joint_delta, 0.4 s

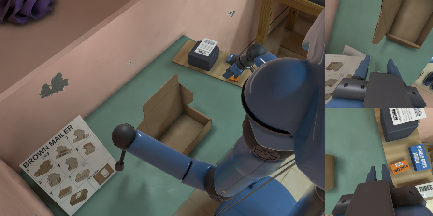R joints 21 -15 110 10 -65 -25, 437 -311 114, 51 -2 -86, 3 -100 4, 19. L joints 11 7 102 16 -97 -90, 523 243 182, 25 -23 -94, -96 -16 -22, 52. Torso joints 814. Base. Camera 23 555 1195, 41 -41 -81, -80 -60 -10

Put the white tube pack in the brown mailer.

R691662339580389295494 L474582418483465425500 B500500500
